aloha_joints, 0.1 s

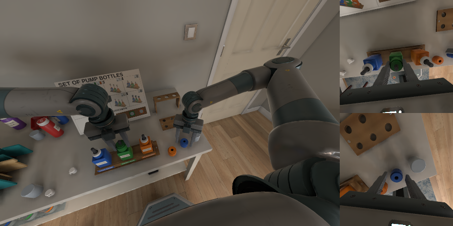R joints 93 49 -110 136 -96 72 -58, 407 -198 827, -11 8 -99, -58 -81 0, 66. L joints 95 31 -94 134 -88 86 -77, 435 97 921, 0 0 -100, 1 -100 0, 42. Torso joints 657. Base. Camera 153 -26 1383, 64 -22 -74, -32 -95 1
[1.666, 0.545, -1.634, 2.331, -1.537, 1.504, -1.347, 0.33, 1.619, 0.856, -1.924, 2.378, -1.680, 1.252, -1.004, 0.51, 0.657, 0.000, 0.000, 0.000]

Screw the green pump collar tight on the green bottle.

[1.664, 0.545, -1.632, 2.335, -1.543, 1.506, -1.970, 0.29, 1.620, 0.857, -1.924, 2.379, -1.679, 1.253, -1.004, 0.51, 0.656, 0.000, 0.000, 0.000]
